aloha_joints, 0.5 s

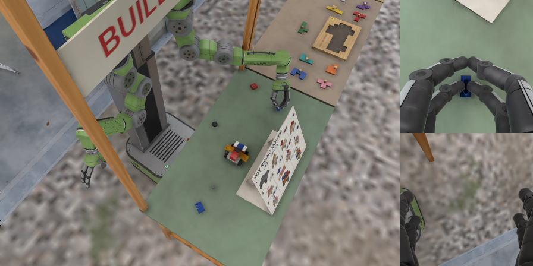R joints 84 -28 42 122 117 164 130, 158 -501 144, 20 -29 -94, -20 -95 25, 126, tips 18 -74 147, 18 74 147, -18 74 147, -18 -74 147. L joints 35 12 55 22 70 -104 37, 602 372 55, 40 -46 -79, -75 -66 0, 0, tips 18 8 146, 18 -5 146, -18 -9 147, -18 9 147. Torso joints 659. Base. Camera 801 -612 1387, -29 39 -87, 80 60 0
[0.606, 0.216, 0.963, 0.391, 1.230, -1.814, 0.653, 0.00, 0.018, 0.008, 0.146, 0.018, -0.005, 0.146, -0.018, -0.009, 0.147, -0.018, 0.009, 0.147, 1.457, -0.488, 0.739, 2.133, 2.041, 2.857, 2.261, 1.00, 0.018, -0.074, 0.147, 0.018, 0.074, 0.147, -0.018, 0.074, 0.147, -0.018, -0.074, 0.147, 0.659, 0.000, 0.000, 0.000]

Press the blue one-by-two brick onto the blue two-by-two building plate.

[0.606, 0.212, 0.996, 0.386, 1.243, -1.842, 0.682, 0.00, 0.018, 0.006, 0.146, 0.018, -0.001, 0.144, -0.018, -0.003, 0.144, -0.018, 0.002, 0.144, 1.457, -0.488, 0.739, 2.133, 2.041, 2.857, 2.262, 1.00, 0.018, -0.074, 0.147, 0.018, 0.074, 0.147, -0.018, 0.074, 0.147, -0.018, -0.074, 0.147, 0.659, 0.000, 0.000, 0.000]
